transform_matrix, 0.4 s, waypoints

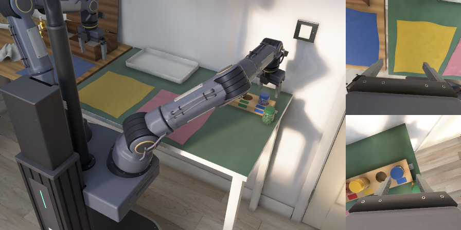R 603 -472 110, 26 -7 -96, -24 -97 0, 69. L 387 272 172, 0 0 -100, 0 -100 0, 110. Base. Camera -648 -713 912, 69 38 -61, 50 -87 2
right matrix: 0.935 -0.243 0.257 0.603 -0.234 -0.970 -0.069 -0.472 0.266 0.005 -0.964 0.110; gripper: 0.069
left matrix: 1.000 0.000 -0.002 0.387 0.000 -1.000 0.001 0.272 -0.002 -0.001 -1.000 0.172; gripper: 0.110
base: 0.000 0.000 0.000

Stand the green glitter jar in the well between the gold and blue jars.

right matrix: 0.964 -0.007 0.266 0.547 -0.005 -1.000 -0.007 -0.505 0.266 0.006 -0.964 0.108
left matrix: 1.000 0.000 -0.001 0.387 0.000 -1.000 0.001 0.272 -0.001 -0.001 -1.000 0.172
